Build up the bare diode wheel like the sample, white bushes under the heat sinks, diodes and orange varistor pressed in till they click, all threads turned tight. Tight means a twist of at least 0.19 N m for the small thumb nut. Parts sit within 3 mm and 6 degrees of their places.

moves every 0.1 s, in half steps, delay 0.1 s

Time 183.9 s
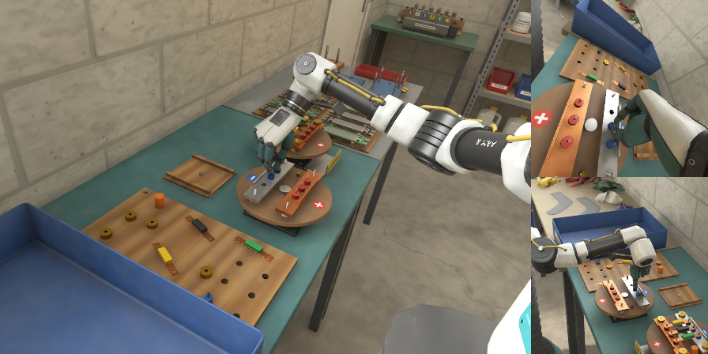C534 R520623445500600500426500433002t515533624i516557626m507544567r490541560l478541554e592577407

R488472462500508500500i499507500m500499505r500500502
R480474433500514500500r500500502l500500502
R471484410500516500500m500500502r500500502
R469494400500518500500i500499500m499500502r500500502
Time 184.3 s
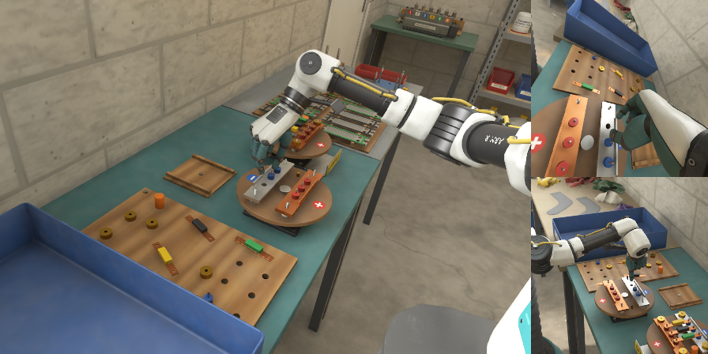C534 R516618435500600500421501438011t515529624i515567626m507543572r490541563l478541557e598573408

R466502397500518500500r500500502l500499501
R464508397498518502500r500500502
R465512399498520502500
R465514399500520500500l501500501
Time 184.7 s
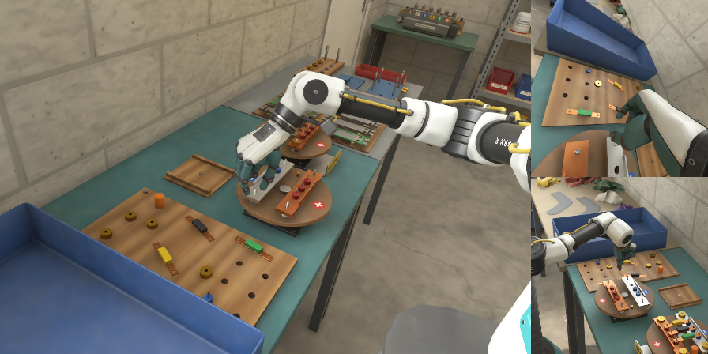C534 R509619414500600500414500449011t515528624i515566626m506543574r490541565l478540558e605571408

R465516401500518500500
R463518401500518500500l501500501
R466522405500518500500l500499501
R469522410500518500500
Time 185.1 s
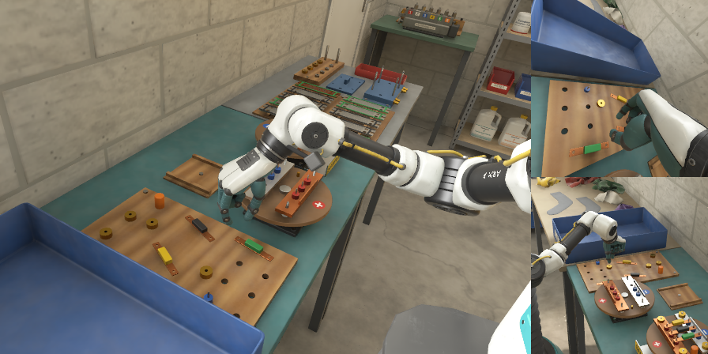C534 R502623394500600500408500461011t515528624i515566626m506543574r490541566l479540559e600592397

R470524412500518500500
R470528412500516500500
R471532418502514500500
R474538424502514500500
